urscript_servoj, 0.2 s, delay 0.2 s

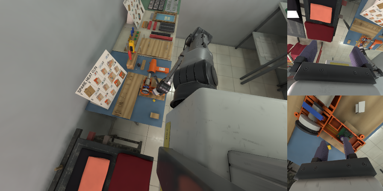R joints -47 69 -27 128 -3 -60 -62, 121 -412 944, 23 -22 -95, -72 -70 -1, 44. L joints 124 32 -94 101 121 -99 70, 454 118 1521, 0 0 -100, 0 -100 0, 94. Torso joints 588. Base. Head -80 69. Camera 170 -56 1711, 6 -36 -93, -98 -17 0
servoj([-0.8177, 1.2125, -0.4690, 2.2283, -0.0543, -1.0439, -1.0814]) # right
rq_move(135) # right
servoj([2.1618, 0.5657, -1.6409, 1.7583, 2.1093, -1.7192, 1.2157]) # left
rq_move(0) # left
set_torso([0.588])
set_base([0.000, 0.000, 0.0000])
set_head([-1.3955, 1.1984])

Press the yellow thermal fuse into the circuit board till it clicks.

servoj([-0.7501, 0.8243, -0.6033, 2.1004, -0.7388, -1.2858, -1.1024]) # right
servoj([2.1616, 0.5649, -1.6409, 1.7577, 2.1088, -1.7187, 1.2159]) # left
set_base([0.000, 0.000, 0.0003])
set_head([-1.3941, 1.1985])
